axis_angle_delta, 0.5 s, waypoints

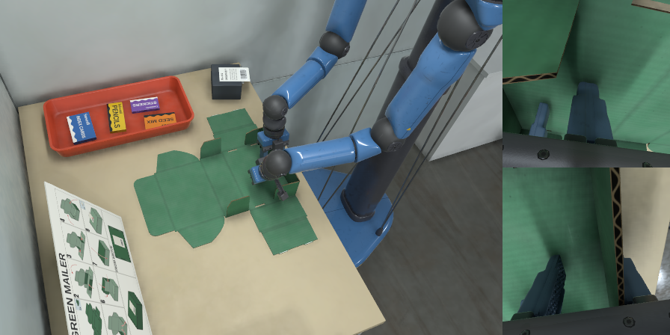R 377 19 797, -2 17 -98, -99 -10 0, 50. L 449 80 799, 5 -42 -90, 100 10 1, 0. Base. Camera 826 851 1996, -25 -55 -80, -95 31 8

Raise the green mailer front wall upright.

right position: 0.2 0.0 -1.1; rotation: -0.39 0.90 0.19 0.1; gripper: 5.0
left position: 1.7 0.7 3.0; rotation: 0.27 0.70 0.66 0.8; gripper: 5.9
base: 0.0 0.0 0.0
